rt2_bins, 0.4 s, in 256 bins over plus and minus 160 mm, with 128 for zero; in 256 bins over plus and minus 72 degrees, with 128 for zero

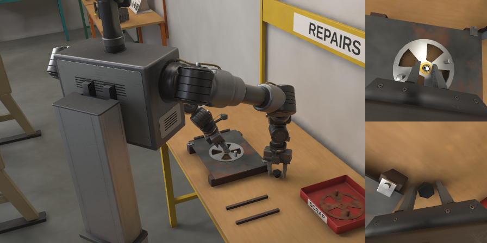R 546 -347 16, -1 0 -100, 13 -99 0, 50. L 571 -96 65, 35 -38 -86, -73 -68 0, 29. Base. Camera -863 -826 1095, 73 49 -48, 51 -85 -9

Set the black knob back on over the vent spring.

0 128 128 128 128 128 128 231 128 128 128 128 128 128 255 128 128 128
